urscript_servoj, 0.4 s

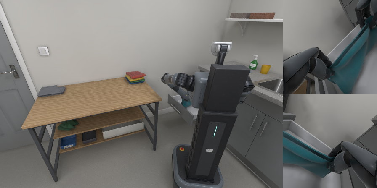R joints 33 28 -44 70 26 -30 22, 704 -126 614, 21 9 -97, 89 38 23, 3, tips 15 40 123, 25 58 125, 6 62 124, -13 49 119. L joints 66 37 -109 91 10 -65 126, 602 74 608, 23 5 -97, -95 -21 -24, 2, tips 17 -35 124, 24 -53 126, 6 -55 125, -13 -50 122. Torso joints 514. Base. Camera -970 396 1515, 87 12 -48, 13 -99 -1
servoj([0.5704, 0.4818, -0.7742, 1.2181, 0.4575, -0.5221, 0.3791]) # right
rq_move(246) # right
set_thumb([0.015, 0.040, 0.123]) # right
set_index([0.025, 0.058, 0.125]) # right
set_middle([0.006, 0.062, 0.124]) # right
set_ring([-0.013, 0.049, 0.119]) # right
servoj([1.1498, 0.6439, -1.9080, 1.5865, 0.1706, -1.1428, 2.1936]) # left
rq_move(249) # left
set_thumb([0.017, -0.035, 0.124]) # left
set_index([0.024, -0.053, 0.126]) # left
set_middle([0.006, -0.055, 0.125]) # left
set_ring([-0.013, -0.050, 0.122]) # left
set_torso([0.514])
set_base([0.000, 0.000, 0.0000])

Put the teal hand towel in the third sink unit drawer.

servoj([0.4299, 0.5689, -0.7521, 1.3862, 0.4120, -0.5285, 0.3967]) # right
rq_move(255) # right
set_thumb([0.022, 0.078, 0.100]) # right
set_index([0.023, 0.035, 0.114]) # right
set_middle([0.006, 0.050, 0.119]) # right
servoj([1.1204, 0.6038, -1.9295, 1.6556, 0.1569, -1.2478, 2.2387]) # left
rq_move(255) # left
set_thumb([0.024, -0.078, 0.100]) # left
set_index([0.022, -0.024, 0.111]) # left
set_middle([0.006, -0.041, 0.118]) # left
set_ring([-0.013, -0.048, 0.121]) # left
set_torso([0.515])
set_base([0.000, 0.000, -0.0002])
